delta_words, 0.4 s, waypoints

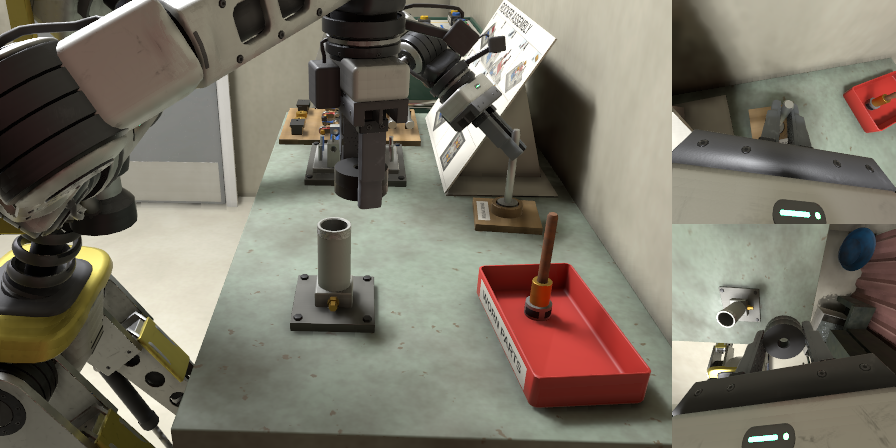R 23 243 573, 0 100 0, 25 0 -97, 49. L 269 348 948, 67 64 -37, -48 0 -87, 11. Base. Camera 466, 0 45 89, 100 0 0

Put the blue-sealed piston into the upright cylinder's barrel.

R right 0 close 10 L left 3 up 46 near 2 tipaway 0 close 11 B500500500
